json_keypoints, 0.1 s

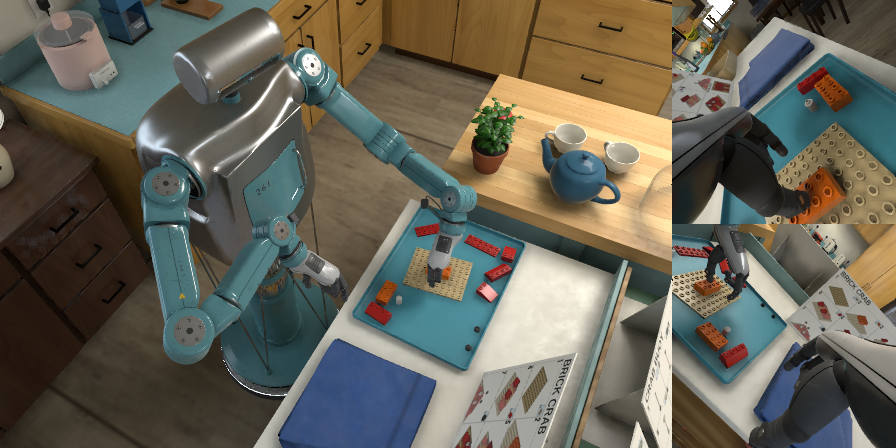R 351 -123 983, 0 0 -100, 99 16 0, 54, tips 15 0 124, 16 95 125, 6 43 74. L 521 127 869, 1 2 -100, -21 98 1, 33, tips 13 -13 124, 15 -77 125, 7 -44 74. Base. Camera 822 -668 2130, -38 49 -78, 83 56 -6
{"right": {"points": [350.1, -122.9, 1103.4, 313.9, -128.5, 983.2, 387.3, -116.8, 983.6], "thumb": [15.3, -0.3, 124.1], "index": [15.6, 94.5, 125.0], "middle": [6.2, 43.4, 74.4]}, "left": {"points": [519.4, 124.7, 988.7, 515.2, 152.3, 869.0, 526.1, 100.8, 868.3], "thumb": [13.3, -13.0, 124.0], "index": [14.7, -77.3, 124.9], "middle": [6.6, -44.0, 73.9]}, "base": [0.0, 0.0, 0.000]}

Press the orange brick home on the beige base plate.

{"right": {"points": [351.7, -122.4, 1102.9, 315.0, -128.0, 982.8, 389.1, -116.2, 983.0], "thumb": [15.3, -0.5, 124.0], "index": [15.6, 95.0, 125.0], "middle": [6.2, 43.4, 74.2]}, "left": {"points": [517.3, 128.1, 970.4, 513.7, 146.3, 850.4, 521.3, 110.4, 850.3], "thumb": [15.9, -18.6, 124.0], "index": [14.7, -77.5, 124.9], "middle": [6.6, -44.0, 74.0]}}
